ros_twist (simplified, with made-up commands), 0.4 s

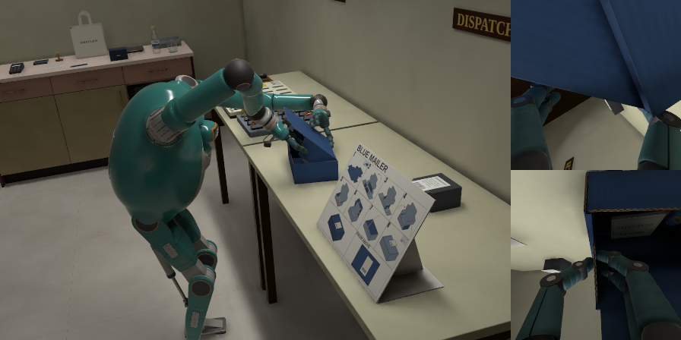R 511 -110 134, 70 1 -71, -3 100 -2, 0, tips 0 -9 145, 12 7 146, -12 7 146. L 608 77 114, -6 -96 -27, 52 20 -83, 108, tips 0 63 146, 12 -62 147, -12 -62 146. Base. Camera 364 -1896 879, -2 91 -41, 100 -2 -9

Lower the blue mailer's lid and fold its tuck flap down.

right_twist: {linear: {x: 0.000, y: 0.000, z: 0.000}, angular: {x: 0.00, y: 0.00, z: 0.00}}
right_gripper: {position: 0.008}
right_thumb: {thumb_x: 0.000, thumb_y: -0.022, thumb_z: 0.004}
right_index: {index_x: 0.000, index_y: 0.019, index_z: 0.001}
right_middle: {middle_x: 0.000, middle_y: 0.019, middle_z: 0.001}
left_twist: {linear: {x: 0.000, y: -0.001, z: 0.000}, angular: {x: 0.00, y: 0.00, z: 0.00}}
left_gripper: {position: 0.109}
left_thumb: {thumb_x: 0.000, thumb_y: 0.000, thumb_z: 0.000}
left_index: {index_x: 0.000, index_y: 0.000, index_z: 0.000}
left_middle: {middle_x: 0.000, middle_y: 0.000, middle_z: 0.000}
cmd_vel: {linear: {x: 0.000, y: 0.000}, angular: {z: 0.000}}
